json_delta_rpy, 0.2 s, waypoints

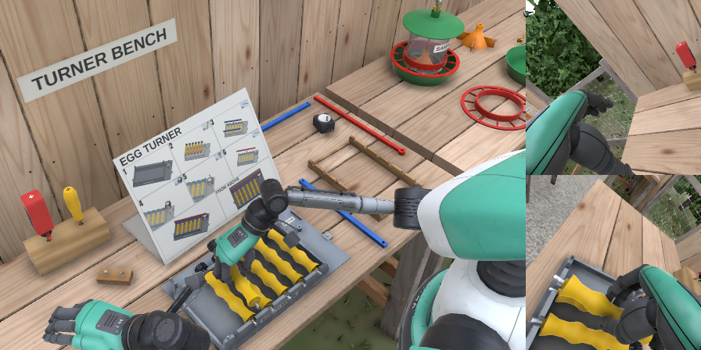R 492 -44 99, 0 -1 -100, 47 88 -1, 17, tips 15 29 124, 24 61 126, 6 61 125, -10 43 56, -22 42 51. L 537 303 321, 42 8 -90, -89 -15 -43, 96, tips 15 12 123, 21 -106 124, 4 -106 125, -13 -107 122, -28 -104 102. Base. Camera 81 558 1123, 36 -62 -70, -86 -51 1

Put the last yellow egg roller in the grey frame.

{"right": {"position": {"x": 19.9, "y": 47.8, "z": -9.4}, "rotation": {"roll": 0.7, "pitch": -0.2, "yaw": 7.5}, "grip": 0.02, "thumb": {"thumb_x": 3.0, "thumb_y": 25.6, "thumb_z": -9.1}, "index": {"index_x": -2.4, "index_y": -13.5, "index_z": -5.0}, "middle": {"middle_x": -0.7, "middle_y": -11.8, "middle_z": -5.1}, "ring": {"ring_x": -0.2, "ring_y": 0.2, "ring_z": -0.2}, "little": {"little_x": 0.4, "little_y": 0.0, "little_z": -0.1}}, "left": {"position": {"x": -0.2, "y": 0.0, "z": 0.0}, "rotation": {"roll": -0.1, "pitch": 0.0, "yaw": 0.0}, "thumb": {"thumb_x": -0.1, "thumb_y": 0.0, "thumb_z": 0.0}}}
